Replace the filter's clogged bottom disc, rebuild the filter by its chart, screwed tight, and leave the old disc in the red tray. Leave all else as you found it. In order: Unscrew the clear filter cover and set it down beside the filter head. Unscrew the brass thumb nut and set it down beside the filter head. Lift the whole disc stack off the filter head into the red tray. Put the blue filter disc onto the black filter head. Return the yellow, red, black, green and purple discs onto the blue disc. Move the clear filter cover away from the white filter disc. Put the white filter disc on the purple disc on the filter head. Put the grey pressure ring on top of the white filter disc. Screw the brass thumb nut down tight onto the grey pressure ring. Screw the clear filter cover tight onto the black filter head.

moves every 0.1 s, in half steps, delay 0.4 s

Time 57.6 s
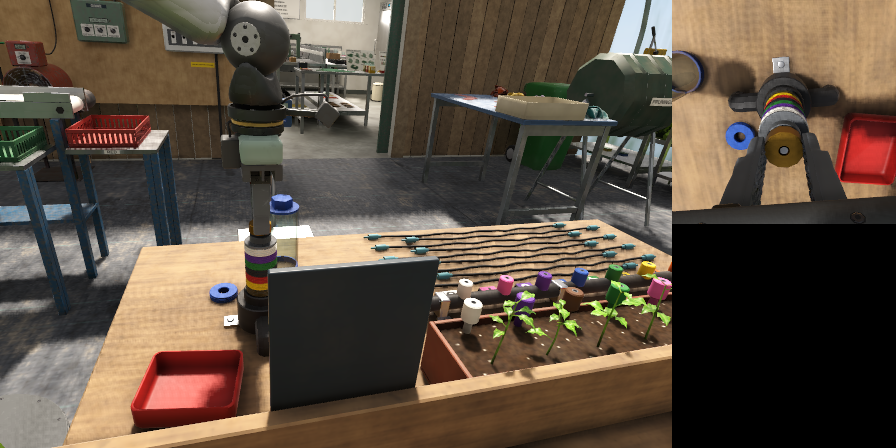C525 R477558373500600500545500411028e391471383

R500500500500388500500
R500500500500390500500
R501500498499388502500
R501500498499388502500
R501500498500388500500
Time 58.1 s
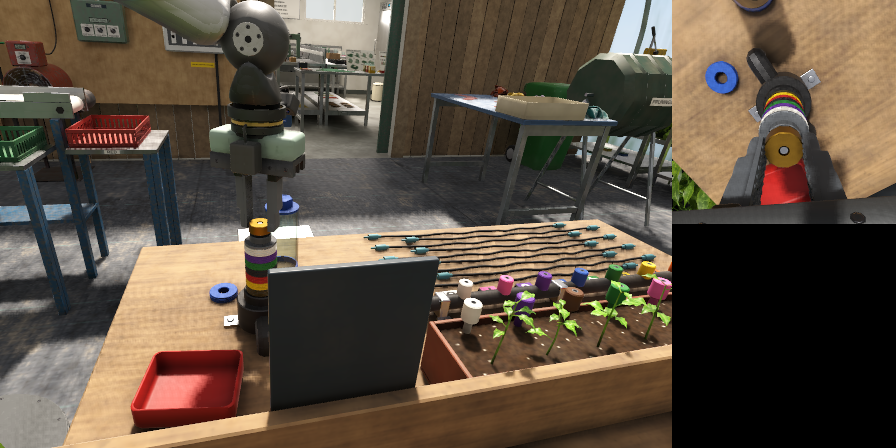C525 R477558373500600500600500495028e391471376

R500500500500402500500
R502500501500444500500
hold
hold
R502500499500502500510
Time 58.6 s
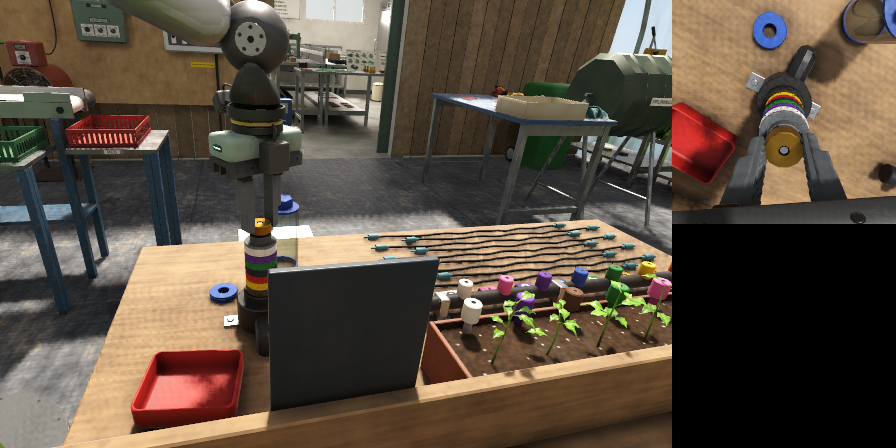C525 R477558373500600500557500583028e390473370

hold
R500500500
hold
hold
R500500500500534500500
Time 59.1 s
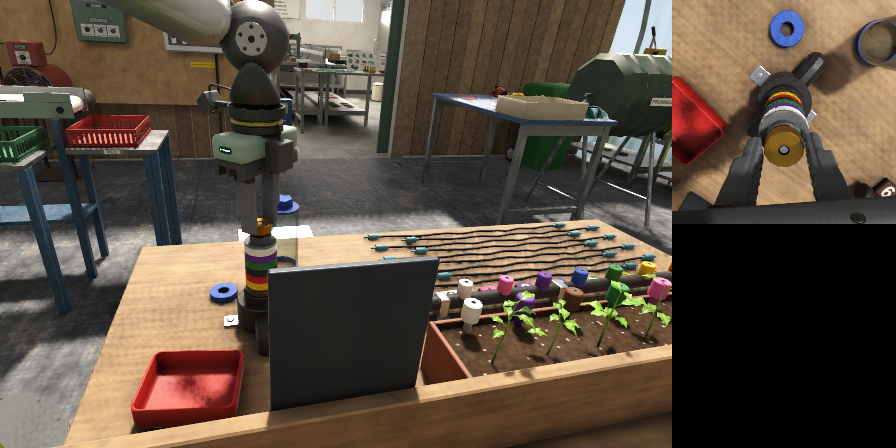C525 R477557373500600500550500586038e390474370

R500500500500578500500
R500500500500604500500
R501500498500612500500
R500498500500612500500
R500500500500612500500
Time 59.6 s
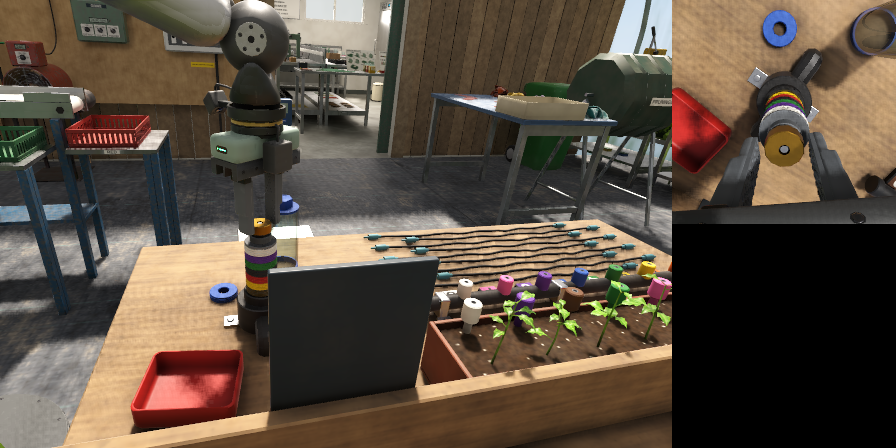C525 R477557373500600500566500576038e390473370

R500500500500610500500
R500500500500610500500
R500500500498612499500
R500500500500612500500
R499500502500612500500
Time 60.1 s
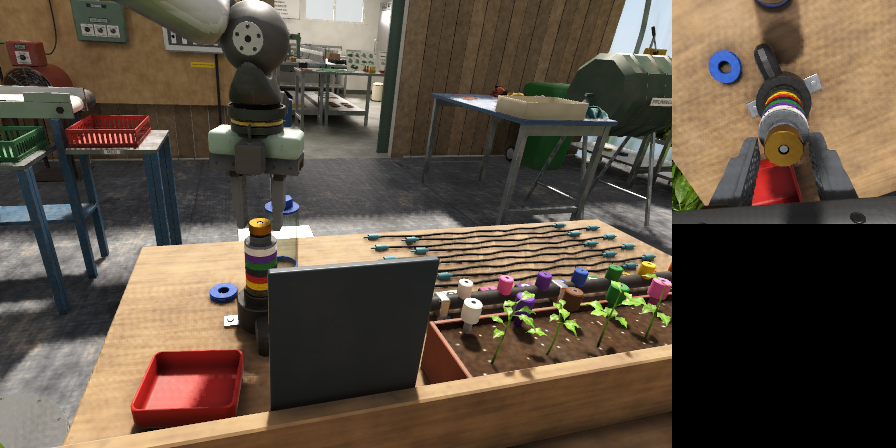C525 R477558373500600500596500471038e391471378

R500500500500610500500
R500500500500610500500
R500500500500612500500
R500500500500612500500
R500500500500612500500
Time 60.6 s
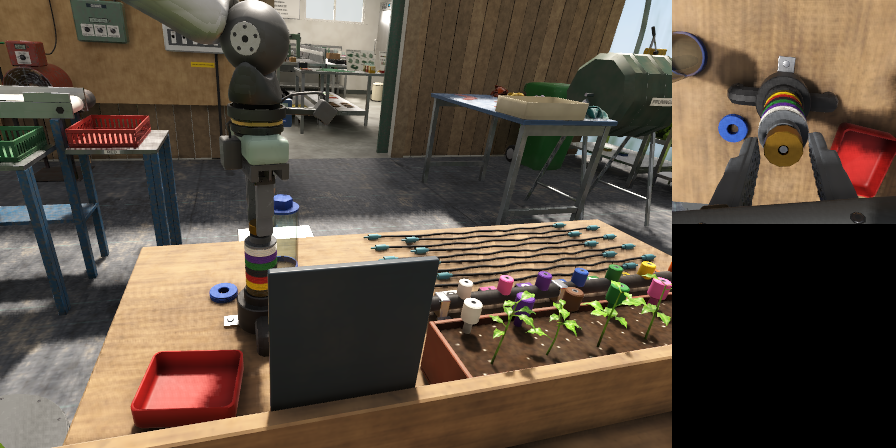C525 R477557373500600500522500402038e392471385

R500500500500610500500
R500500500498610499500
R500500500498612499500
R500502500501612498500
R500502500501612498500
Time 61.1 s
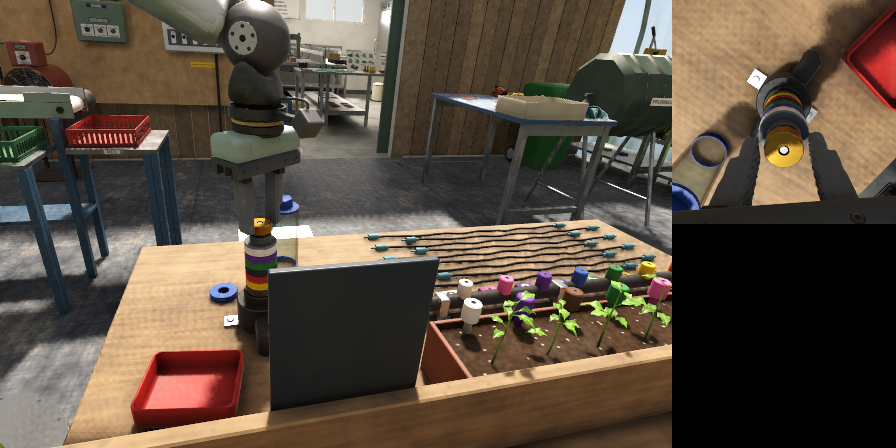C525 R477557373500600500426500433038e393471391

R500500500500612500500
R500500500500610500500
R500500500500610500500
R500500500500612500500
R500500500498610499500
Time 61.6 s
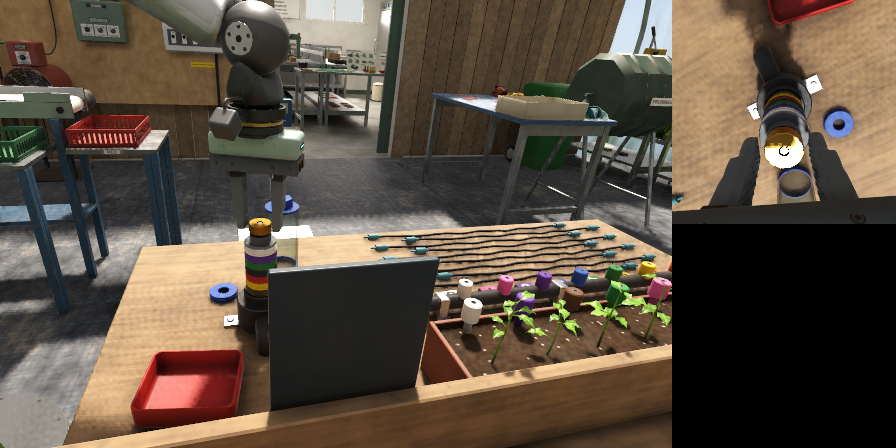C525 R477558373500600500405500532038e394473398

R500500500498578499500
R500500500500532500500
hold
R498500499500500500500
hold
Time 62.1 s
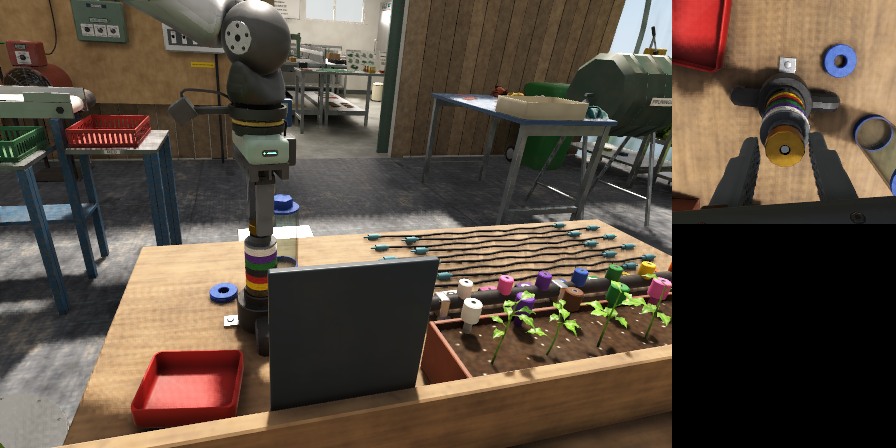C525 R477557373500600500472500596038e395476403

R500500500500500500462
hold
hold
hold
R500500500500498500500
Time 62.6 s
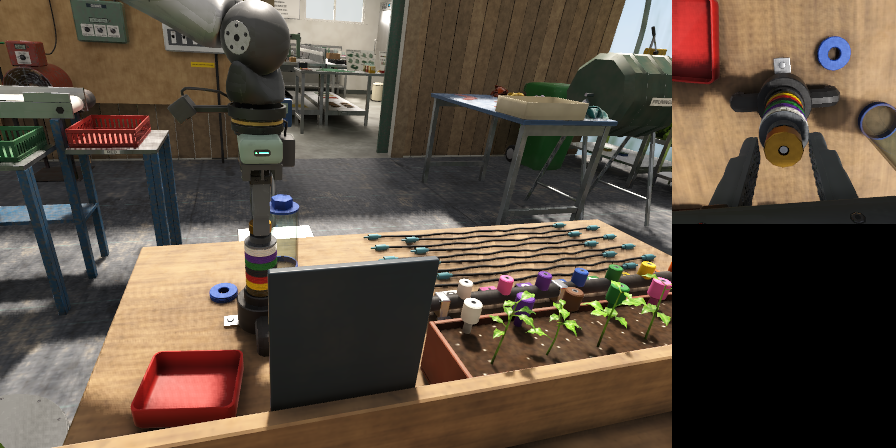C525 R477557373500600500475500597033e395476403

R500500500500466500500
R500500500500424500500
R500502500500400500500
R500502500500392500500
R500502500500390500500
R500502500500392500500
